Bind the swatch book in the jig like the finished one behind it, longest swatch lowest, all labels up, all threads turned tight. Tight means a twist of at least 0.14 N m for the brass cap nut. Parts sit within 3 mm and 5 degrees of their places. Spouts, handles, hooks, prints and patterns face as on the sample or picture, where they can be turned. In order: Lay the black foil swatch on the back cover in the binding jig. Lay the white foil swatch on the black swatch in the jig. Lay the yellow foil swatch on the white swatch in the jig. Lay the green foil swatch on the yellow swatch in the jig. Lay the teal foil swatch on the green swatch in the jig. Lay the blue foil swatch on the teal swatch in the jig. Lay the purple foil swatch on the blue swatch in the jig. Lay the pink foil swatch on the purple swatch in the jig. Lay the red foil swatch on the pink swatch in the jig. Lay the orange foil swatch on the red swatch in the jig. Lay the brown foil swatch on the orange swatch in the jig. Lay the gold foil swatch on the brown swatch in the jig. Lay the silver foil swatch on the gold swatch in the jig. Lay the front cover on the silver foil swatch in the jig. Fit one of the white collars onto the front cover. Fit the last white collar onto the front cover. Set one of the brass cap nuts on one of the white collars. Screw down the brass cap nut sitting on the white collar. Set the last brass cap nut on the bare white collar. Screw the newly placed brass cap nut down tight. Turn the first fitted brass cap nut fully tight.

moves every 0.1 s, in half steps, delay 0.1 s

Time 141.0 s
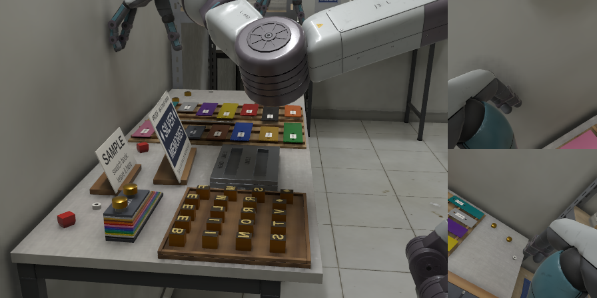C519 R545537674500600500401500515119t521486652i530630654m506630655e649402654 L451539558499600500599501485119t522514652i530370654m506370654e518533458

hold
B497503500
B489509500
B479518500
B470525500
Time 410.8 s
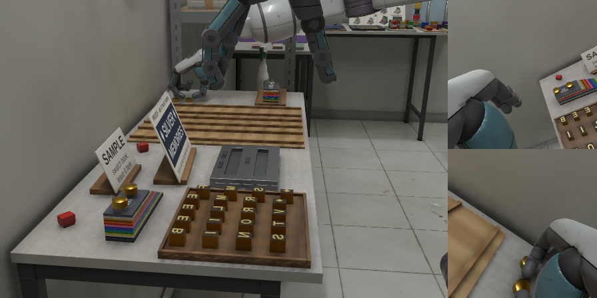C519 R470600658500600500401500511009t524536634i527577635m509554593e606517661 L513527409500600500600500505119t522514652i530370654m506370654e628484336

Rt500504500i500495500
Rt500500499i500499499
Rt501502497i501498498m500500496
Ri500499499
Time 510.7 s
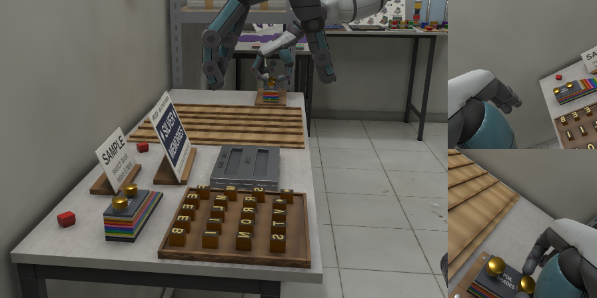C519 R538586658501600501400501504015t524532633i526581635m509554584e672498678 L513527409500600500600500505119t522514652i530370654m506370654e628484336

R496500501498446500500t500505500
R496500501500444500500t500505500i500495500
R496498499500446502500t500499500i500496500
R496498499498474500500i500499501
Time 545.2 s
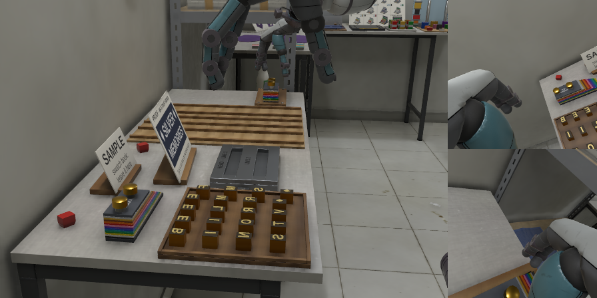C519 R539574658500600499448500585116t523488652i532628654m509621655e660502678 L513527409500600500600500505119t522514652i530370654m506370654e628484336

R500500500500498500500t499503501i501498500m500499499
R500500500500494500500t500506501i500496500m500493500
R500500500500490500500t500509501i500495499m500489500
R500500498500486502500t500510500i500495498m500489500
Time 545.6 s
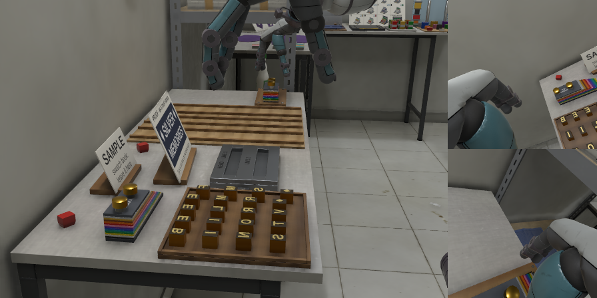C519 R539574658500600500446501584113t521490653i533622656m509625654e660501678 L513527409500600500600500505119t522514652i530370654m506370654e628484336

R500498498500482502500t500510500m500489500
R500498500500476500500t500511500i500495499m500489500
R500498500500472500500t500511500i500493500m500489500
R500500500500470500500t500511500i500490500m500489500
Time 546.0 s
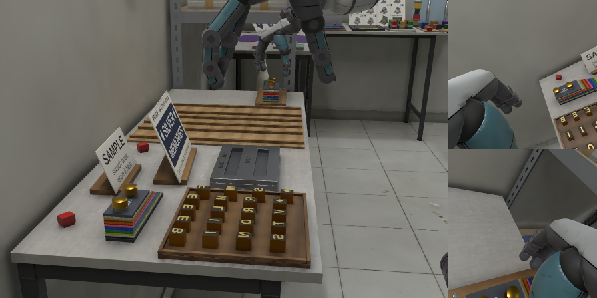C519 R539574658500600500435500576090t522503653i533615654m509611655e663500678 L513527409500600500600500505119t522514652i530370654m506370654e628484336

R500500500500472502500t500511500i500489500m500489500
R500498502500472502500t500510500i500489500m500489500
R502498500500470500500t500510500i500489500m500489500
R502498500500470500500t500509500i500489500m500490500
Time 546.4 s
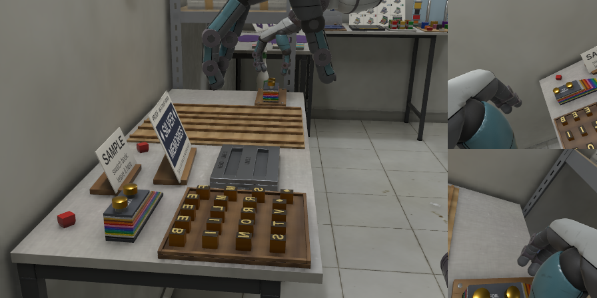C519 R539574658500600500421500561063t522516653i533602654m509597655e668498678 L513527409500600500600500505119t522514652i530370654m506370654e628484336

R500500500500472500500t500509500i500489500m500495500
R500500500500472502500t500509500i500489500m500495500
R500500500500472502500t500499500i501500500m500498500
R500500500500472500500t500504499i500499500m500494499
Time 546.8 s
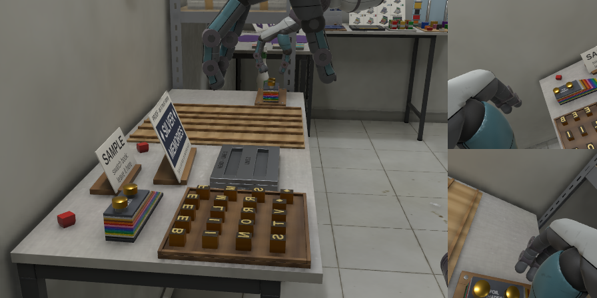C519 R539574658500600501409500542040t522527653i533588655m509587655e672497678 L513527409500600500600500505119t522514652i530370654m506370654e628484336

R500498500498472500500t500501500i500498500m500498500
R500498500498472500500t500504500i500495500
R500500500500470500500t499500500i500499500m501500500
R500500500500470500500t500506499i500498499m500497499
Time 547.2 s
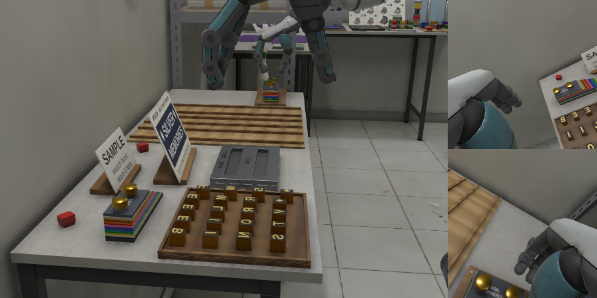C519 R539573658500600500402500522035t522530653i534585655m509584654e674496678 L513527409500600500600500505119t522514652i530370654m506370654e628484336

R500500500500472500500t500501500i500499500m500501500
R500500500500472500500t500501500m499500500
R500500500500472500500t500505499i500497500m500498499
R500500500500472500500t500500501i500499500m500501500
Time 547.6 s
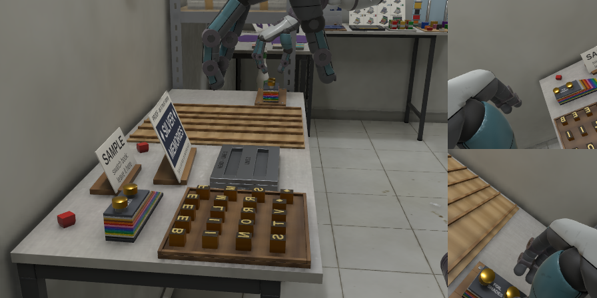C519 R539574658500600501400500500031t522532653i534584654m509583654e675495678 L513527409500600500600500505119t522514652i530370654m506370654e628484336

R500498500500472500500
R500498500500474500500t500497501i500501500m500502501
R500500500500480500500t500499500
R500502500500486500500
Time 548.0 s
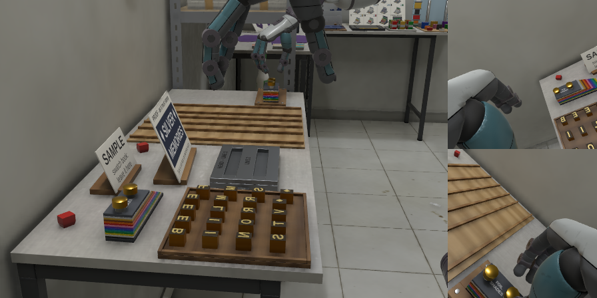C519 R539573658500600501402500480031t521532654i534583654m509584654e674496678 L513527409500600500600500505119t522514652i530370654m506370654e628484336

R500502500500490500500
R500510500
R500516500
R500514500
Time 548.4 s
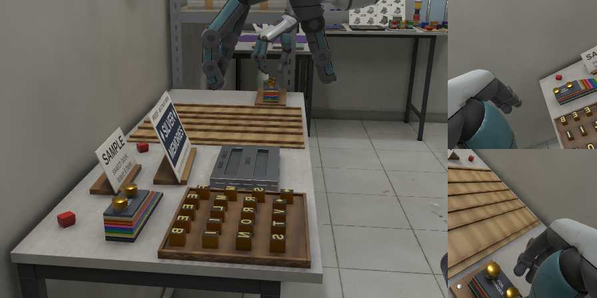C519 R539574658500600501404500472031t521532653i534583654m509584654e673496678 L513527409500600500600500505119t522514652i530370654m506370654e628484336

hold
hold
hold
R502508500t500501500m500499500
R501518498
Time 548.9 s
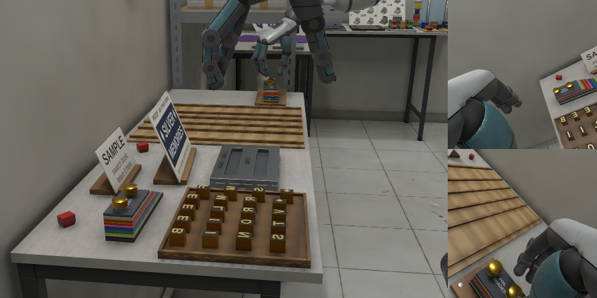C519 R539576657500600501404500472031t521532653i534583654m509584654e673496678 L513527409500600500600500505119t522514652i530370654m506370654e628484336

R500522498
R500520500t500501500i500499500m500499500
R500514502t500503499i500499500
R500508500500496500500t500507499i500498500m500497499
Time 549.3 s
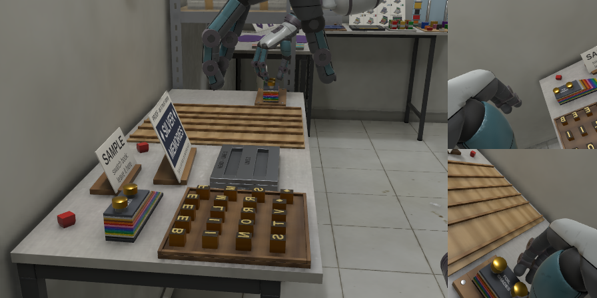C519 R539580657500600501404500472030t522533653i534583654m509583654e672497678 L513527409500600500600500505119t522514652i530370654m506370654e628484336

R500502500500476500500t499500500i500499500m500499500
R499500502500456500500t500498500
R499500502500452500500
R498502500500470500500
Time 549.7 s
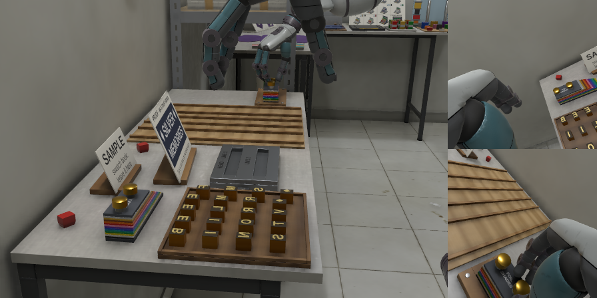C519 R539581657500600501410500457026t521535653i534582654m509581654e670498678 L513527409500600500600500505119t522514652i530370654m506370654e628484336

hold
hold
Rt500502500i500499500m500498500
Rt500504500i500496500m500495500
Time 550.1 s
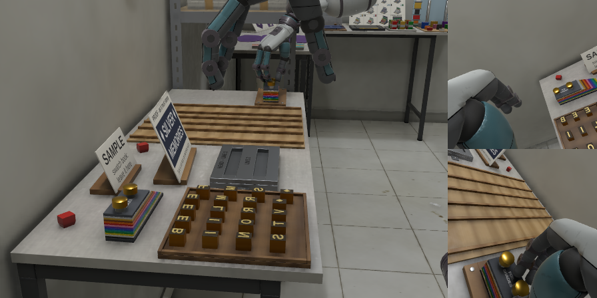C519 R539581657499600500416500445027t521534653i534582654m509582654e668499678 L513527409500600500600500505119t522514652i530370654m506370654e628484336

hold
Rt500503500i500496500m500495500
Rt500498500i500496500
Rt500507498i500498499m500497498
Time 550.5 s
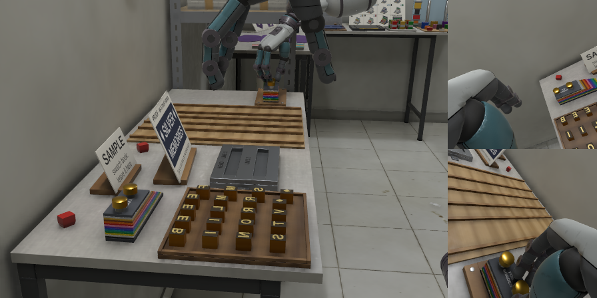C519 R539581657500600500416500446020t522537653i534578654m509577655e668499678 L513527409500600500600500505119t522514652i530370654m506370654e628484336

Rt502519495i499493498m499492496
R500500500t503529490i498490496m499488494
R500500500500502500500i498490496m499487494
R500500498500508500500t503529489i498488496m499485494
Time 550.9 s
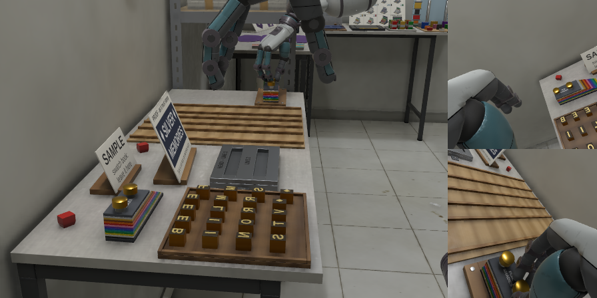C519 R539581658500600500416500446014t522540652i533574653m508576654e668499678 L513527409500600500600500505119t522514652i530370654m506370654e628484336

R500500498500520500500t502527490
R500500498500538500500t502526490i498489496m500486494
R501500498500550500500t502525490i498490496m500488494
R501500498498554500500t502522492i499492497m500489495
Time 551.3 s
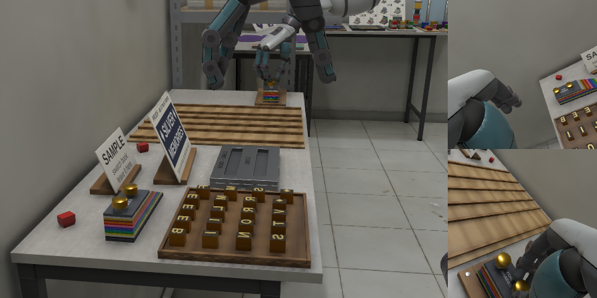C519 R539581658500600501407500464014t522540652i533574653m508575654e670498678 L513527409500600500600500505119t522514652i530370654m506370654e628484336

R499500496498556500500t501521493m500489495
R499500496500556500500t501520493i499492497
R501500496500556500500m500489495
R501502496500560500500t502519493
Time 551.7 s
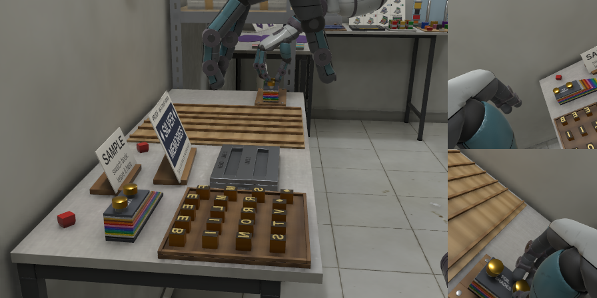C519 R539581657500600500400500504014t521541652i534574653m509576654e673497678 L513527409500600500600500505119t522514652i530370654m506370654e628484336

R501502496500566500500i498493498
R499500496500570500500t501513497i499495499m500492497
R499500496500576500500t501503500i500499500m500497500
R500502498500566500500t502499500i500500499m500499500
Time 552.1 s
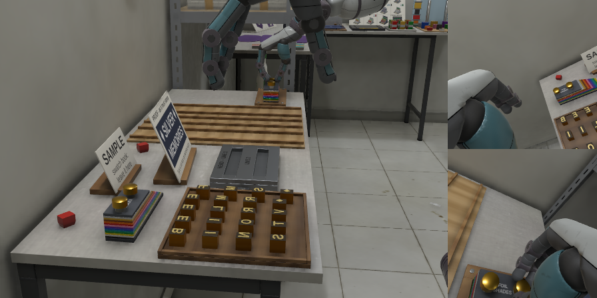C519 R539581657500600500413500550015t519541652i534574654m509578655e671498678 L513527409500600500600500505119t522514652i530370654m506370654e628484336

R500502498502526500500i500501500m500499500
R502502500501482498500t501499500i500502500m500499499
R504502501501448498500i500502500m500499499
R504502501502430500500t500496500i500504500m500502499
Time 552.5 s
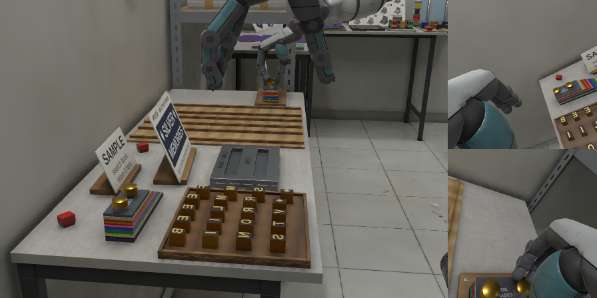C519 R539581657500600500418500558019t521539652i534576653m509580655e667501678 L513527409500600500600500505119t522514652i530370654m506370654e628484336

R502500501500428500500i500504500m500503499
R500498502500434500500i500504500
R499498502500438500500t500501500i500499500m499500499
R499500502500442500500t501500500i500499500m500499500
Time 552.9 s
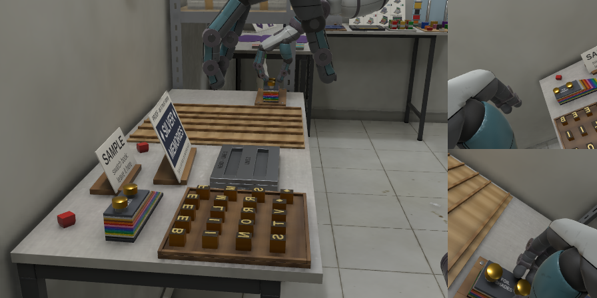C519 R539581657501600501401500511026t521535652i534580653m509582654e673497678 L513527409500600500600500505119t522514652i530370654m506370654e628484336

R499500504499444502500t500499501i500500501
R499500504499450502500t500498501i500502501m501500501
R499498502498470500500i500502501
hold
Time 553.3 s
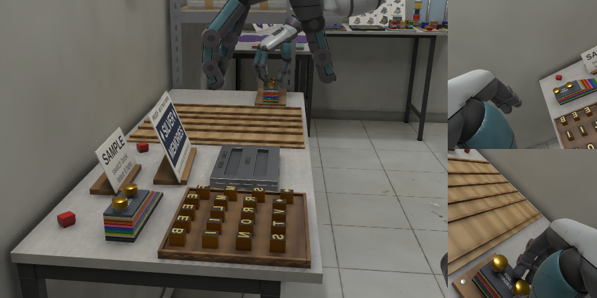C519 R539581657499600501404500474026t521534653i534580654m509582655e673497678 L513527409500600500600500505119t522514652i530370654m506370654e628484336

Ri500501500
hold
R502500500500494500500
R500502502502472500500
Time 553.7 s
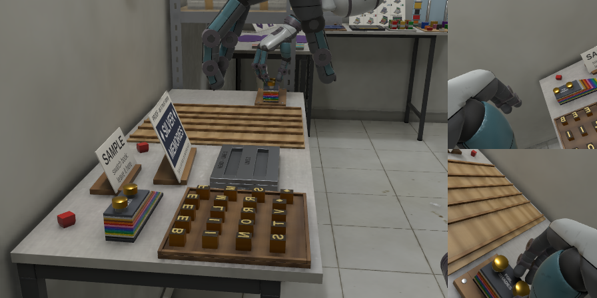C519 R539581657500600500404500472027t521534653i534581654m509582655e672498678 L513527409500600500600500505119t522514652i530370654m506370654e628484336

R499502502502450500500
R498500500500454500500
R498498500498476500500
hold
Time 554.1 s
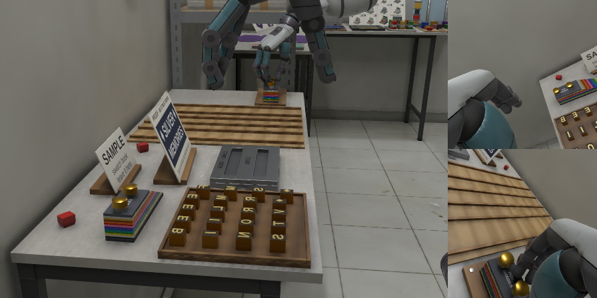C519 R539581657500600500416500446027t521534653i534582654m509582655e669500678 L513527409500600500600500505119t522514652i530370654m506370654e628484336

hold
Rt501504500i500497500m500496500
R500502500t501505500i500496500m500494500
Rt500505500i500496500m500494500
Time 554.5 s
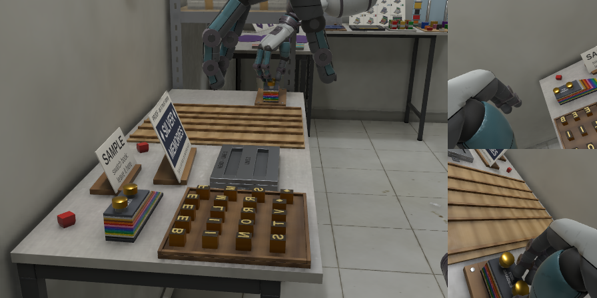C519 R539581657500600500416500445024t521536653i534580654m509580655e668500678 L513527409500600500600500505119t522514652i530370654m506370654e628484336

Rt500499500i500496500
Rt500506498i499498499m499497498
Rt502519494i499494498m499491496
Rt502522493i499493497m499490495
Ri499493498
R500500500502504500500t502523492i498492497m499488495
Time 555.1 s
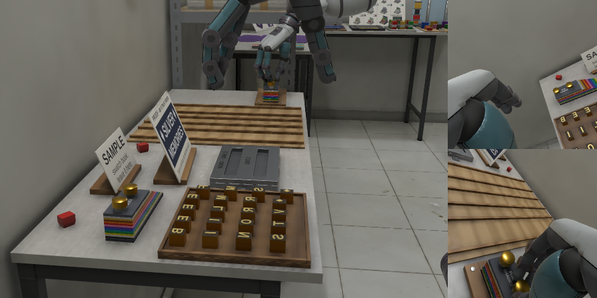C519 R539581658500600500416500445015t522540652i533575653m509576654e668500678 L513527409500600500600500505119t522514652i530370654m506370654e628484336

R500500500502512500500t502520494i499493498m500489496
R500498500500526500500t501519494m500490496
R500500498498542500500t502518494i499494498
R501500498498552500500t503521493i498493498m499489495
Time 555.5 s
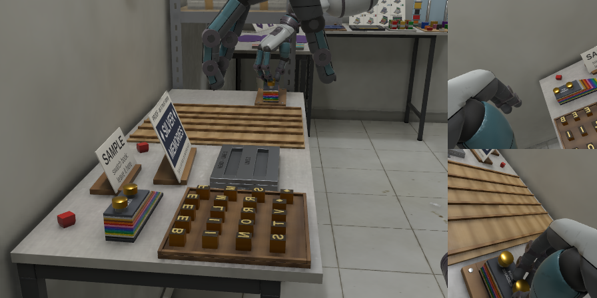C519 R539581658500600501412500453015t521540652i534575653m509577654e670499678 L513527409500600500600500505119t522514652i530370654m506370654e628484336

R501500498500556500500t504519494i498494498
R501500498500556500500
R500500498500556500500t504518495i499495499
R500500500500558500500t505520493i499495498m499486494
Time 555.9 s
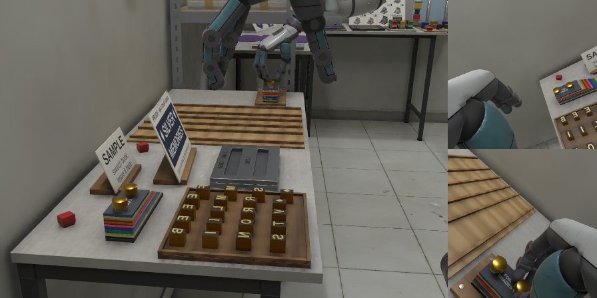C519 R539581657500600500400500491014t520541652i533573653m509578655e673497678 L513527409500600500600500505119t522514652i530370654m506370654e628484336

R500502500498564500500t503521493i499495498m499484493
R500502500498568500500t502517494i500498499m500485494
R500500500500572500500t501508498i500499500m500492497
R500500502500578500500t499499500i500501501m500499500
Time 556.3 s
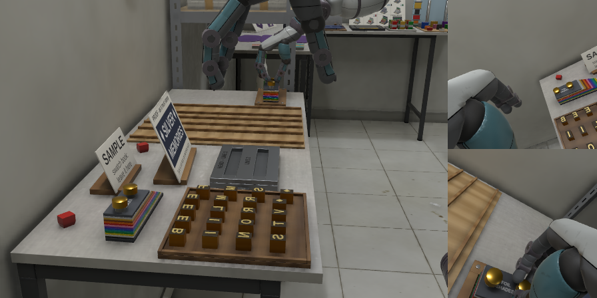C519 R539581657500600499406500535011t523543652i533570652m509580655e672498678 L513527409500600500600500505119t522514652i530370654m506370654e628484336

R500500502502556500500t499498500i500501500m499499499
R500502500502512500500i500501500m500500499
R502502501502470500500t499499500i500501500
R504500501502440500500i500502500m500501500
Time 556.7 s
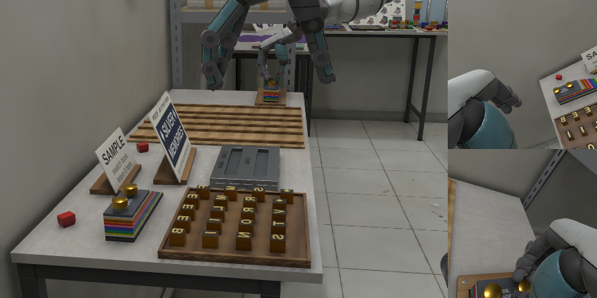C519 R539581657499600500425499566016t522540652i533572653m509581655e666502678 L513528409500600500600500505119t522514652i530370654m506370654e628484336

R502498501500426500500t499496500i499505500m500504500
R500498502500430500500t500495500m499505500
R499498502498436500500t500497500i499503500m500503500
R499498502498438500500t501500500i500499500m500499500
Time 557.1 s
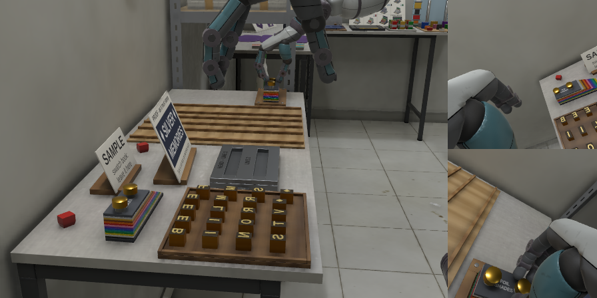C519 R539581657501600501403500525024t521537652i533578653m509585655e673498678 L513527409500600500600500505119t522514652i530370654m506370654e628484336

R499498502499440502500t500500501i501500500m500497500
R498498500499442502500t500499501i501501501m500497500
R496498501499456502500i501503501
R496498501499478502500t500499500
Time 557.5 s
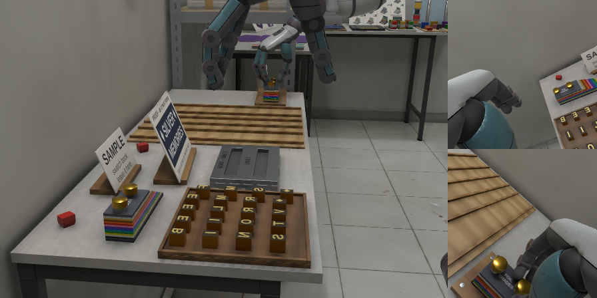C519 R540581657501600501402501482025t522536653i533578653m508583655e673497678 L513527409500600500600500505119t522514652i530370654m506370654e628484336

Rt500499500i500502501
hold
hold
R500498500500476500500
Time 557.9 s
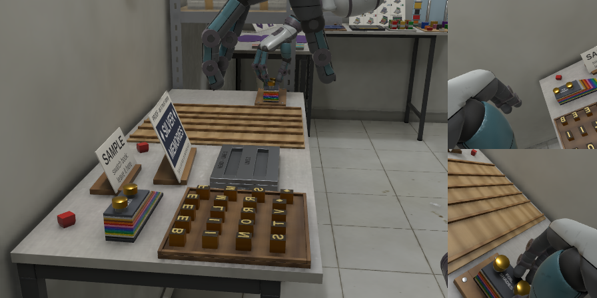C519 R539581657500600500404500472027t522535653i534581655m508583655e672498678 L513527409500600500600500505119t522514652i530370654m506370654e628484336

R499500502502452500500
R497500503500450500500t500503500i500496500m501496500
R497500503500470500500t500505500i500494500m501494500
R499498502500494500500i500494500m500494500
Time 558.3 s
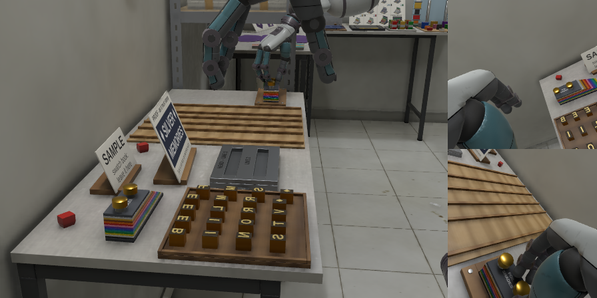C519 R539581657500600500414500449026t522535653i533581655m509582655e669500678 L513527409500600500600500505119t522514652i530370654m506370654e628484336

R500496500500510500500t500502499i500499499m500499499
R500498500500522500500t500510497i499496498m499497497
R500500498500538500500t501518494i499493497m499493496
R500500498498550500500t502525491i498489496m499489495
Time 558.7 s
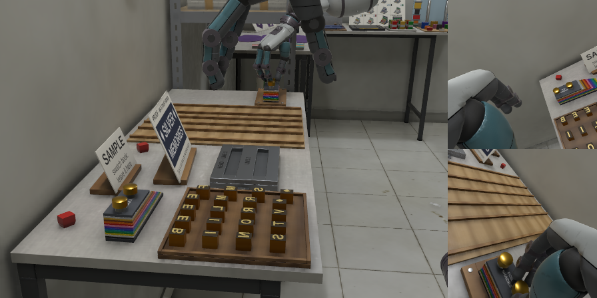C519 R539581658500600500412500452018t522538653i533576654m509577654e670500678 L513527409500600500600500505119t522514652i530370654m506370654e628484336

R501500498498556500500t504530489i498486495m499486494
R501500498500556500500t505530489i498486495m500485494
R501500498500556500500
R500502498498556500500t507527490
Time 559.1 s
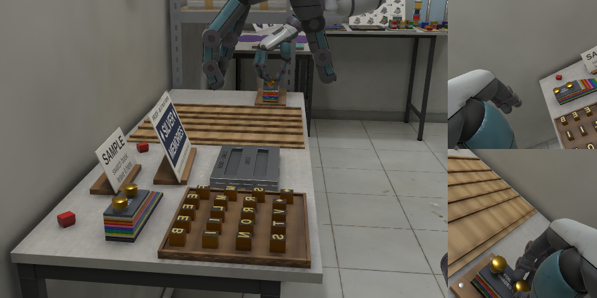C519 R539581658500600500401500489013t519542652i534573653m508577654e673497678 L513527409500600500600500505119t522514652i530370654m506370654e628484336

R500512498498562499500t504518493i498494498m499488495
R500514498500566498500t505512495i499496498m499489495
R500514500500572498500t505511496i499498499m499490496
R500514500500578498500t506501500i500504501m499495498e457528502
